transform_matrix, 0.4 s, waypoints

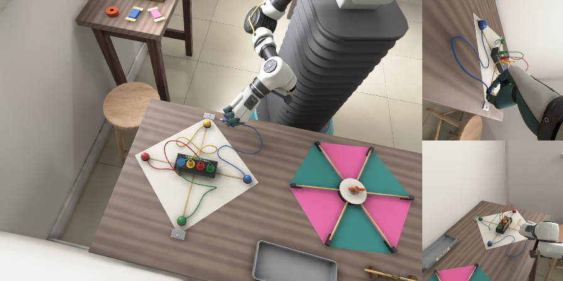R 384 -483 46, -19 -53 -83, 92 -39 5, 1, tips 15 35 124, 17 58 125, 7 44 65, -10 41 58, -21 41 53. Base. Camera 845 -591 785, -46 5 -89, 4 100 4
matrix: 0.351 0.918 -0.185 0.384 0.752 -0.394 -0.528 -0.483 -0.558 0.046 -0.829 0.046; gripper: 0.001; thumb: 0.015 0.035 0.124; index: 0.017 0.058 0.125; middle: 0.007 0.044 0.065; ring: -0.010 0.041 0.058; little: -0.021 0.041 0.053
base: 0.000 0.000 0.000

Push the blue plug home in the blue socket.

matrix: 0.519 0.853 -0.053 0.423 0.809 -0.511 -0.291 -0.505 -0.275 0.108 -0.955 0.075; gripper: 0.000; thumb: 0.016 0.047 0.120; index: 0.018 0.046 0.121; middle: 0.007 0.045 0.062; ring: -0.010 0.042 0.056; little: -0.021 0.042 0.051
